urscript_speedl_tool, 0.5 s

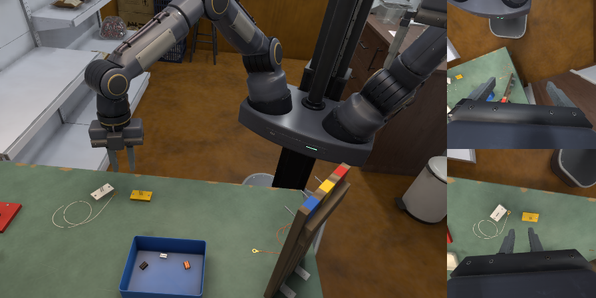R -204 519 516, 3 99 -10, 99 -2 17, 28. L 365 194 464, 0 100 0, 88 0 -47, 110. Base. Camera 634, 5 65 76, 100 -8 0

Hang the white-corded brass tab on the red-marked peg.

speedl(in_tool([0.014, -0.071, 0.110, -0.01, -0.03, -0.21]), a=5) # right
rq_move(190) # right
speedl(in_tool([0.000, 0.000, 0.000, 0.00, 0.00, 0.00]), a=5) # left
rq_move(0) # left
set_base([0.000, 0.000, 0.000])
